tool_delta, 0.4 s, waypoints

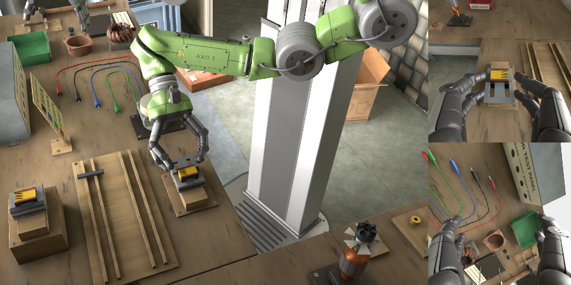R -417 521 1051, -20 98 -7, -98 -20 2, 126, tips 18 -74 147, 18 74 147, -18 74 147, -18 -74 147. L -62 626 622, 26 67 -69, -94 0 -35, 49, tips 18 32 147, 18 -32 147, -18 -34 147, -18 34 147. Base. Camera 695, 0 68 73, 100 0 0

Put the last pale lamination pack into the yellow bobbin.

R501500500500500499500 L506500508500500500501t500500500i500500500m500513497r500487497 B500500500
